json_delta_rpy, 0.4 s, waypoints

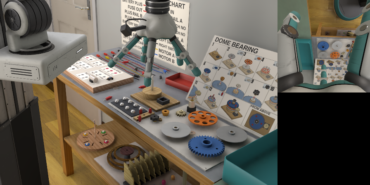R 506 -116 363, 0 0 -100, 0 100 0, 158, tips 0 -90 147, 112 -37 130, 53 73 147, -53 73 147, -112 -37 130. Base. Camera 686 -938 682, -24 87 -42, 96 27 0

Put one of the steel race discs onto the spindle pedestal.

{"arm": {"position": {"x": 3.5, "y": 42.9, "z": -40.0}, "rotation": {"roll": 0.0, "pitch": -0.1, "yaw": 0.0}, "grip": 0.87, "thumb": {"thumb_x": 0.0, "thumb_y": 14.2, "thumb_z": 0.2}, "index": {"index_x": 0.0, "index_y": 0.5, "index_z": -0.4}, "middle": {"middle_x": -8.4, "middle_y": -11.4, "middle_z": 0.3}, "ring": {"ring_x": 8.4, "ring_y": -11.4, "ring_z": 0.3}, "little": {"little_x": 0.0, "little_y": 0.5, "little_z": -0.4}}, "base": {"forward": -0.6, "left": 0.6, "turn_left": 0.0}}
